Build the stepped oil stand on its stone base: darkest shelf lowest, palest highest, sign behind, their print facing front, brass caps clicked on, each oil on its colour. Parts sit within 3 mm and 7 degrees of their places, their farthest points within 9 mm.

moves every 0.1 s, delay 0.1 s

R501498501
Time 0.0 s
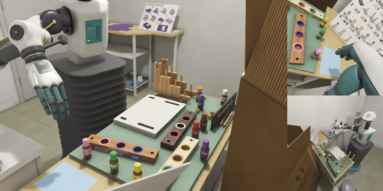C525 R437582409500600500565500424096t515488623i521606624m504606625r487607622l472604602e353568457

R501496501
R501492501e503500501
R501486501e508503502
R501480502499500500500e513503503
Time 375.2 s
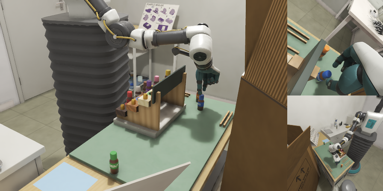C525 R561599473500600500557500582016t515525624i515569626m506543574r490540566l478539560e480546487

R500515503
R500514502t500504500i500494500
R499509501
R499505501t500504500i501493499
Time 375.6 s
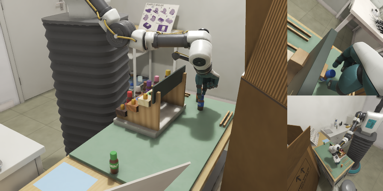C525 R562605474500600500557500582015t515526624i515568626m506544574r490540566l478539560e481545488

Rt500504500i501493499
R500500501i501494500
Rt500499500i500499500
Rt500504499i500497499r500500499
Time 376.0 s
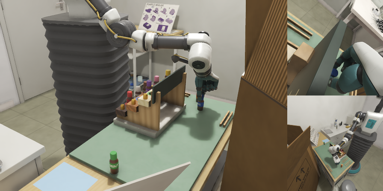C525 R562606474500600500557500582008t515530624i516561626m506544574r490540566l478539560e481545488

Rt501509498i501493497m500500497r500500497l501501498
Rt501512497i501491497
Rm500500497r500500497l501501497
R499492501t501512497i502489497m500500497r500500497l501500497
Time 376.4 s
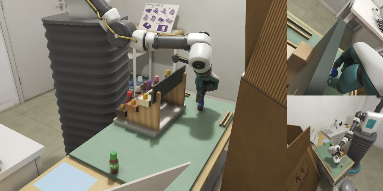C525 R562607473500600500557500582006t515531624i516560625m506544572r490540564l479539558e482545487

R499480501t501511497m500500497
R498464499m500500497r500500497l500500498
R495450497m500500497r500500497l500500498
R491443493
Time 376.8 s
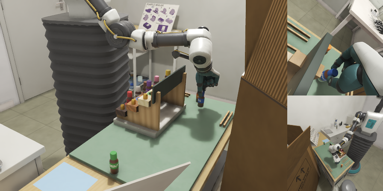C525 R562602473500600500557500582006t515531624i516560626m506544569r490540561l479540555e480546488

R488440489m500500497r500501497l500501498
R483442485
R478444481500499501500m500500497l500501498
R471450478501498501500
